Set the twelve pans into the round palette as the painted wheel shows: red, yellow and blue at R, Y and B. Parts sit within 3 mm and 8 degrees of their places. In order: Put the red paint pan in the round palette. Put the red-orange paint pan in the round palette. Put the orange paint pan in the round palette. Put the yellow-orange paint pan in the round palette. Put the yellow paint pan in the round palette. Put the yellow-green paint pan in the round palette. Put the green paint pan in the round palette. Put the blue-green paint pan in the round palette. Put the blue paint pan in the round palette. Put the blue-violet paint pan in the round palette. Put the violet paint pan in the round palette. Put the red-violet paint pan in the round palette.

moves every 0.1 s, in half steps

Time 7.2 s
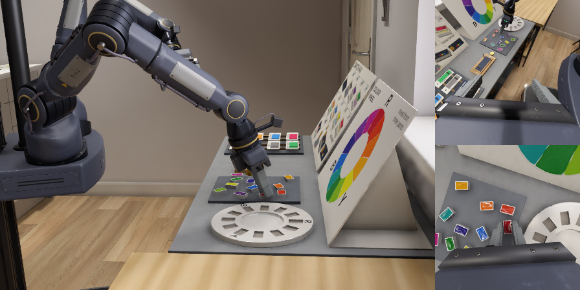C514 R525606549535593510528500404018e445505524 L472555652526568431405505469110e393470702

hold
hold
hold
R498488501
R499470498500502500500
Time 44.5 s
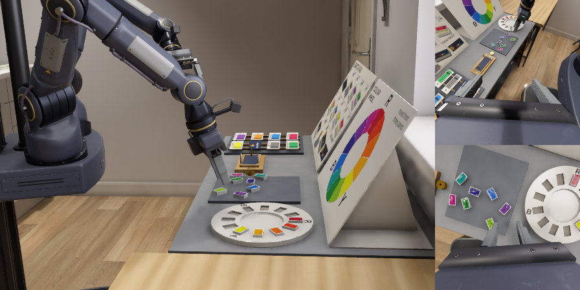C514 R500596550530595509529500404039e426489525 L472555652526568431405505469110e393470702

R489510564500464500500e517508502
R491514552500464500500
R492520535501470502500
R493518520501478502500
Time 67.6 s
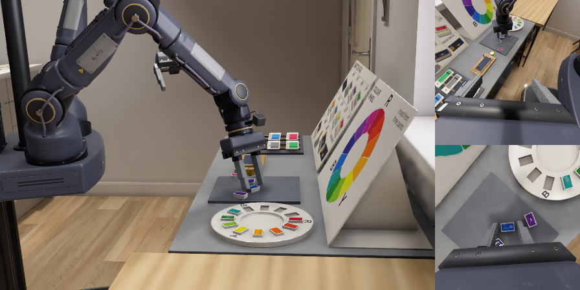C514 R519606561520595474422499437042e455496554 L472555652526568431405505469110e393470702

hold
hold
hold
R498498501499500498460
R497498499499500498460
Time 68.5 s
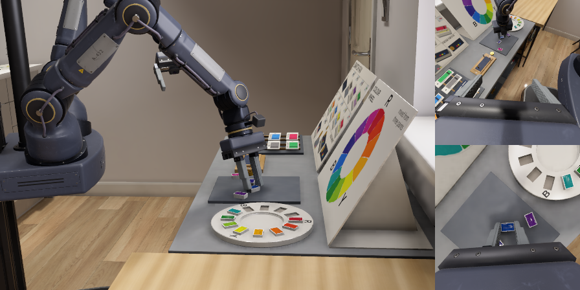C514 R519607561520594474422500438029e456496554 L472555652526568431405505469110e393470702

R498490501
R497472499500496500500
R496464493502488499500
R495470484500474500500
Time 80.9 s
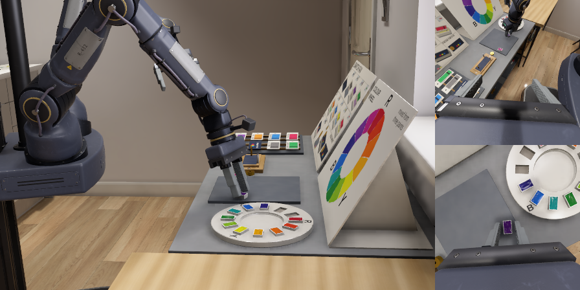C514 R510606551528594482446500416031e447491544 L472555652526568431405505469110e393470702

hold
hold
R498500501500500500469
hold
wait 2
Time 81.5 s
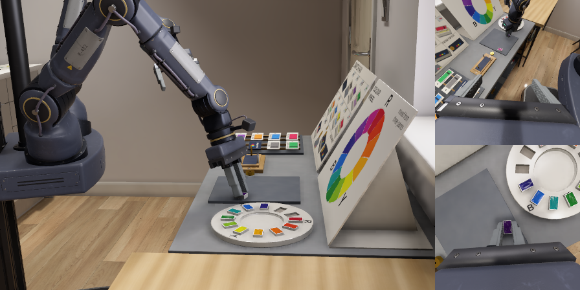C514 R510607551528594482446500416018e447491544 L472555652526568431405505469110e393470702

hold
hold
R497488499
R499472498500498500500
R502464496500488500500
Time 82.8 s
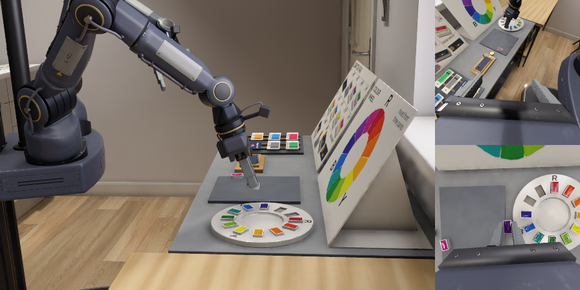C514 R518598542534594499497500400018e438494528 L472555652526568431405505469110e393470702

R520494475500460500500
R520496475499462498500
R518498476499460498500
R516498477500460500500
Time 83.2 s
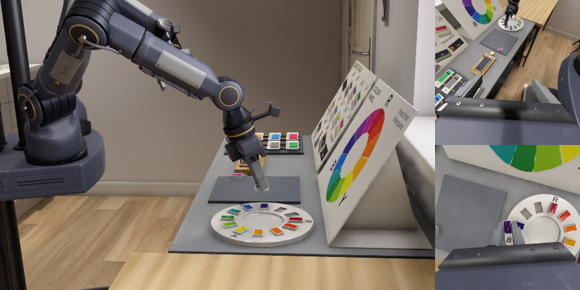C514 R523598537533594509526500403018e437502519 L472555652526568431405505469110e393470702

R518500476500460500500
R521504476500462500500
R520506475499462498500
R518506476499462498500
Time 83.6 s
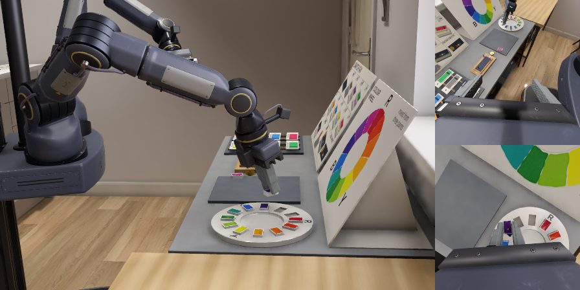C514 R527599531529594518553500415018e438513513 L472555652526568431405505469110e393470702

R516506477500462500500
R513510483500464500500
R511518487500468500500
R507520492499478498500
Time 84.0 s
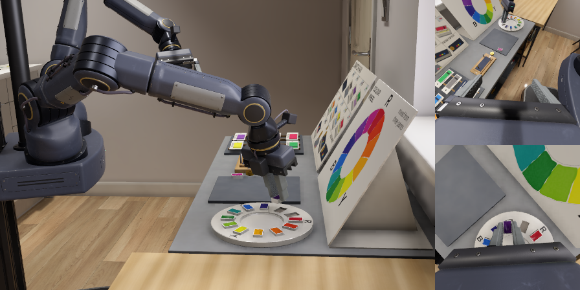C514 R531601527523594525573501432018e442523511 L472555652526568431405505469110e393470702

R501516497499490498500
R498508501
hold
hold
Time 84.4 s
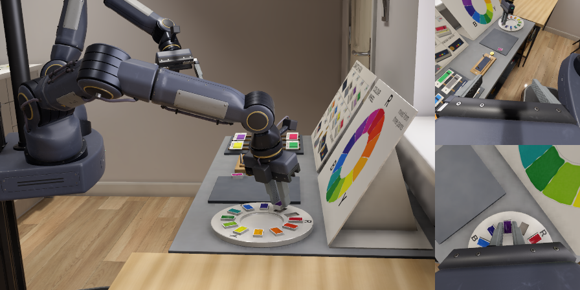C514 R531604526522594526576500435018e443525511 L472555652526568431405505469110e393470702

hold
R498500501500498500500
R498502501
R498508501
R498512501
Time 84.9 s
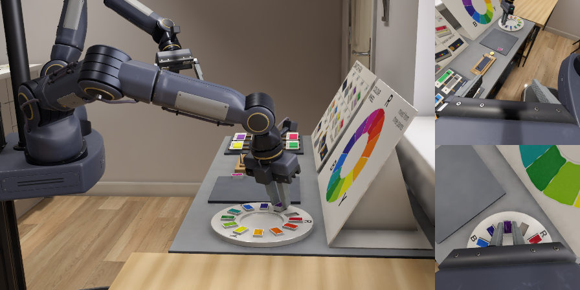C514 R531605526522594526577500436018e443526511 L472555652526568431405505469110e393470702

R497508502
hold
hold
hold
R498498501500500500510
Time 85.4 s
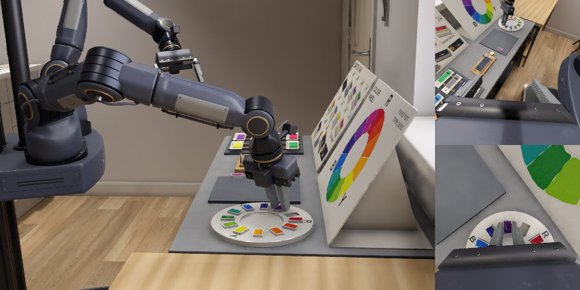C514 R531607526522594526577500436018e443527511 L472555652526568431405505469110e393470702

R498498501500500500508
hold
hold
R499488503
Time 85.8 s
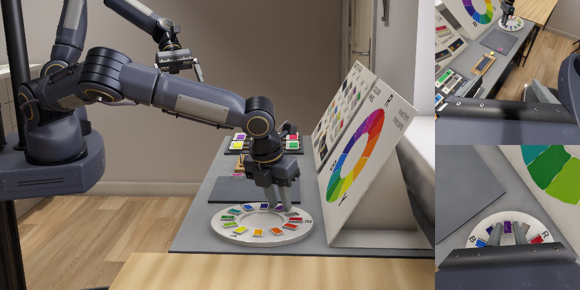C514 R531607526522594526577500436026e443527511 L472555652526568431405505469110e393470702

R498470504500502500500
R493460520500510500500
R483464547500522500500
R475472572500528500500
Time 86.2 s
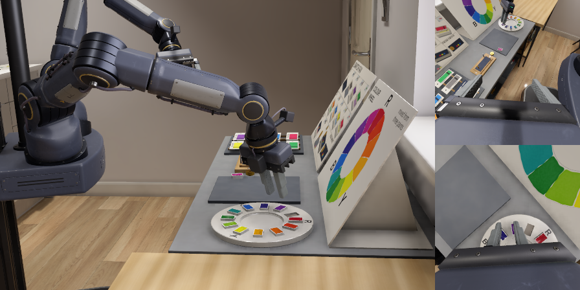C514 R529600533524594524569500428026e441520512 L472555652526568431405505469110e393470702

R469476590500530500500
R467478598500530500500e496428541
R466484601500530500500
R468488600500530500500
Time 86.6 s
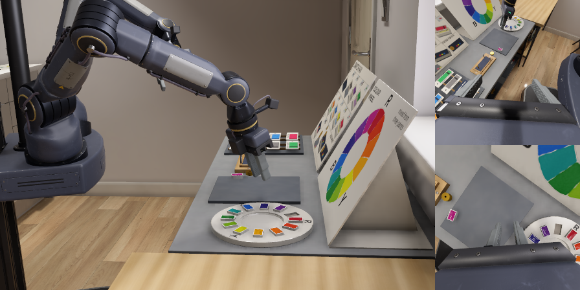C514 R522596554529594517551500414026e439505520 L472555652526568431405505469110e393471702

R466492601500530500500
R467496598500530500500
R466500601500532500500
R467504595500532500500
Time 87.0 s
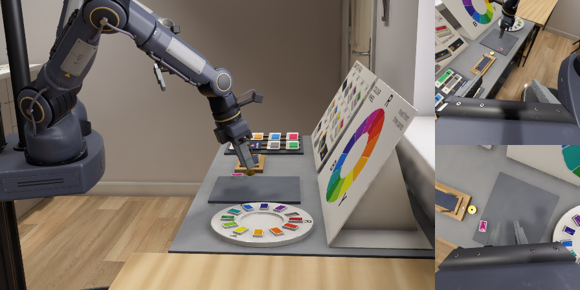C514 R515596575533594510531500405026e443494534 L472555652526568431405505469110e393470702

R469510590502530499500
R477514569502528499500
R481522548500526500500
R488520528500518500500
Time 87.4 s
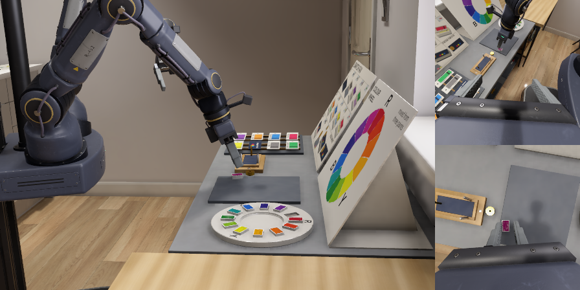C514 R510600589534594504512500401026e448490548 L472555652526568431405505469110e393470702

R494510510
hold
hold
hold
R498512501
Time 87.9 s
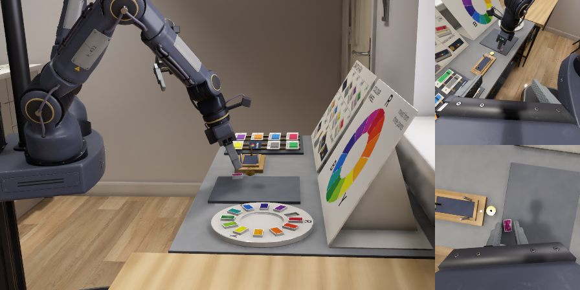C514 R510601589534594503510500401026e449490550 L472555652526568431405505469110e393470702

R498526501500502500500
R498528501
R500518500500500500500
R500508500
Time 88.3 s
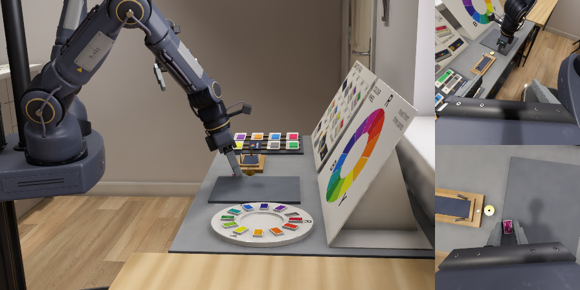C514 R510606589534594503510500400026e452492552 L472555652526568431405505469110e393470702

R497502499
hold
hold
R500498500500500500474
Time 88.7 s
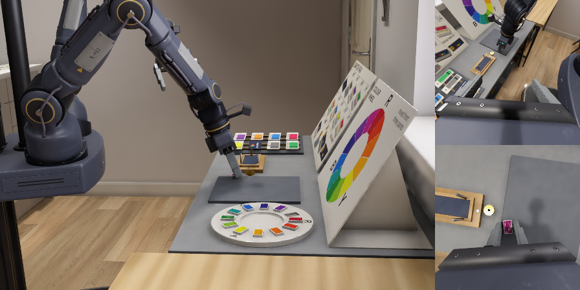C514 R510607589534594503510500400026e452493552 L472555652526568431405505469110e393470702

hold
hold
R497498499
hold
hold
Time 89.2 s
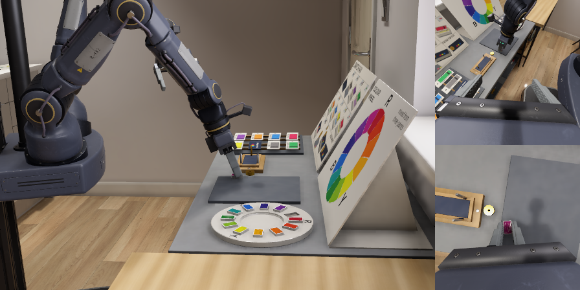C514 R510606589534594503510500400018e452493552 L472555652526568431405505469110e393470702

R499496498
R499482498
R500466493500498500500
R509466472500496500500
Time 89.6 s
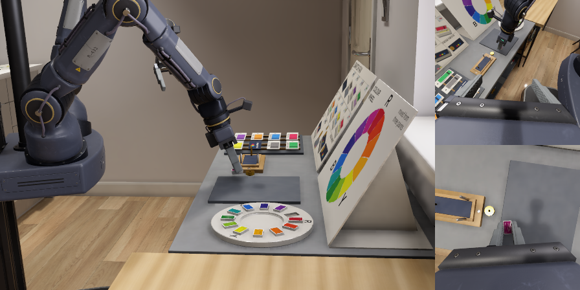C514 R511602588534594503511500401018e450491550 L472555652526568431405505469110e393470702

R520474447500494500500
R528482424500492500500
R529488414502490499500
R532490408502490499500
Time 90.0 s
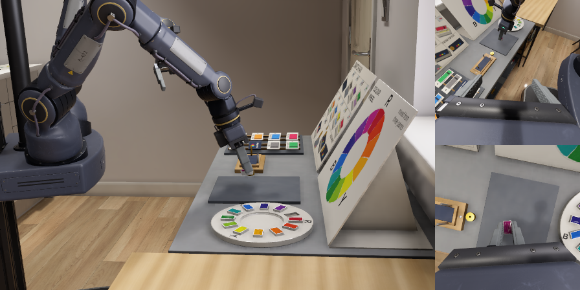C514 R517599571534594506517500401018e445493539 L472555652526568431405505469110e393470702

R532490408500492500500
R531492410499492498500
R532494408499492498500
R534496407500492500500
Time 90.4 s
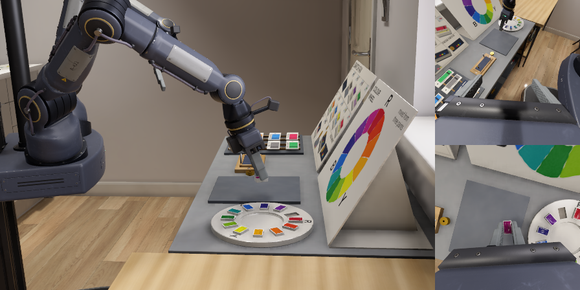C514 R524597551533594508522500403018e442499528 L472555652526568431405505469110e393470702

R532500408500492500500
R532502408499490498500
R531504413499490498500
R531506413499492498500
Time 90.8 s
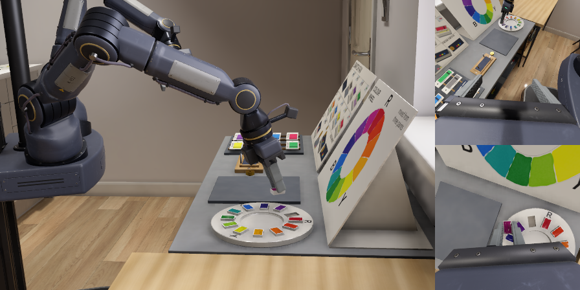C514 R532598532533594511529501404018e442509519 L472555652526568431405505469110e393470702

R529510418500492500500
R522516434498492501500
R515522454
R508518477499498498500
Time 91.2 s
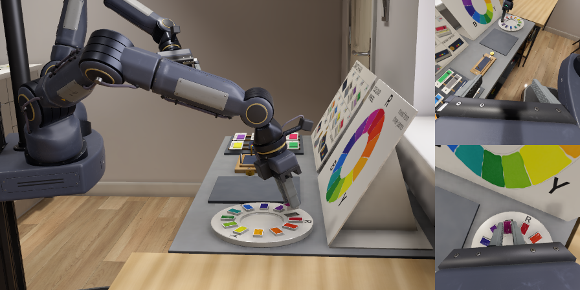C514 R537603518532594512533500406018e444519515 L472555652526568431405505469110e393470702

R501512495
R498504501
hold
R498498501
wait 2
R498500501
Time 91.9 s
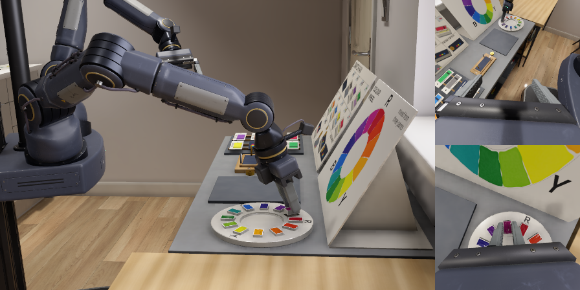C514 R537604518532594512534500406018e444521514 L472555652526568431405505469110e393470702

R498504501500498500500
R498508501
R497510502
R497508502
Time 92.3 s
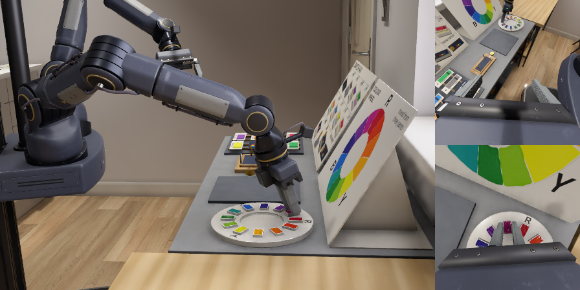C514 R537606518532594512535500406018e445522514 L472555652526568431405505469110e393470702

R498502501
hold
hold
R498498501500500500510
R498498501500500500508
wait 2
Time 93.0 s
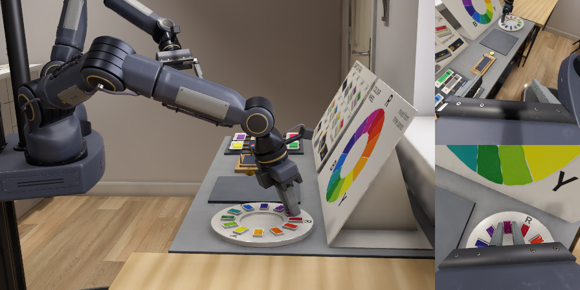C514 R537607518532594512535500406018e445523514 L472555652526568431405505469110e393470702

hold
hold
R498488501
R498468501
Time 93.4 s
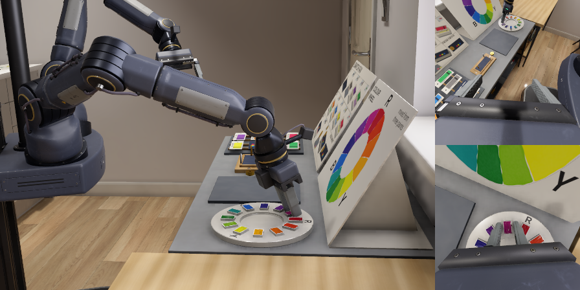C514 R537606518532594512535500406026e445522514 L472555652526568431405505469110e393470702

R491454501499504498500
R478452501499508498500
R460442498499514498500
R444424495501522497500
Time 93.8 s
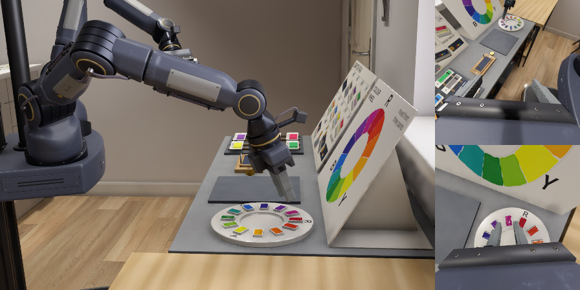C514 R532596518534594510529499404026e439513514 L472555652526568431405505469110e393470702

R433412497501526497500e434406517
R431408496501526497500
R432408495502524499500
R431408493502526499500
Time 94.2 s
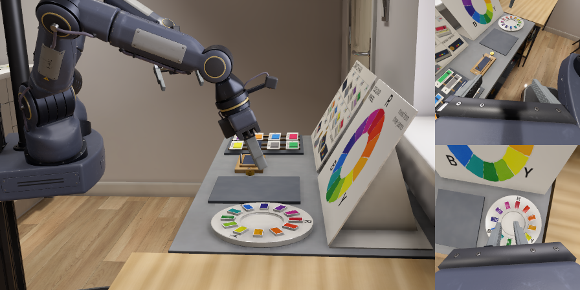C514 R518576516537593503510500400026e423493519 L472555652526568431405504469110e393470702

R430408494501526497500
R430406494501526497500
R438416497500524500500
R453440499500518500500
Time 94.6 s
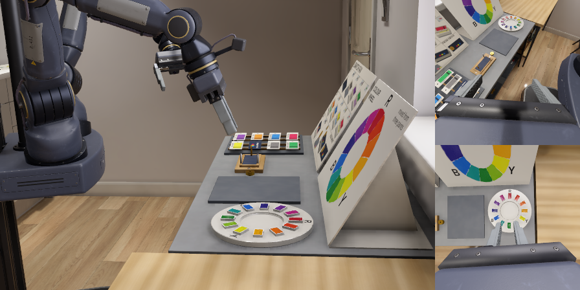C514 R504558515539592496490500400026e408478530 L472555652526568431405505469110e393470702

R469460499500512500500
R486482499
hold
hold
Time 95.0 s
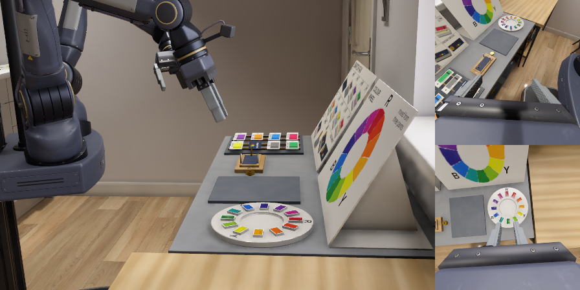C514 R500553515538592494485500401026e405475535 L472555652526568431405505469110e393470702

hold
hold
hold
hold
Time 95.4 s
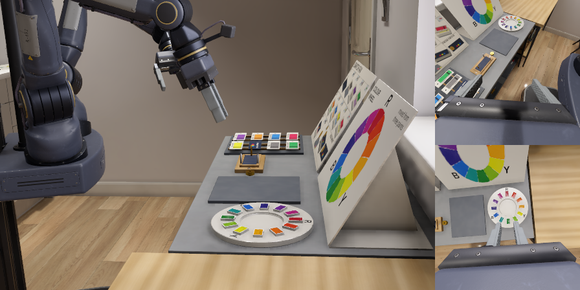C514 R500553515538592494485500401026e405475535 L472555652526568431405505469110e393470702

hold
hold
hold
hold
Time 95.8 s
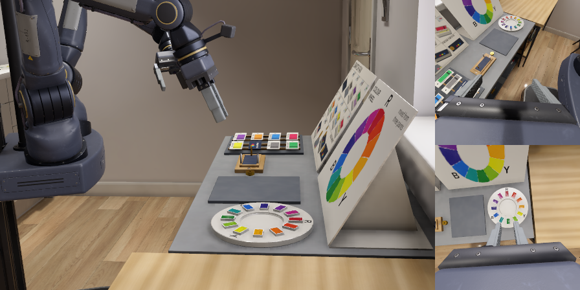C514 R500553515538592494485500401026e405475535 L472555652526568431405505469110e393470702

done
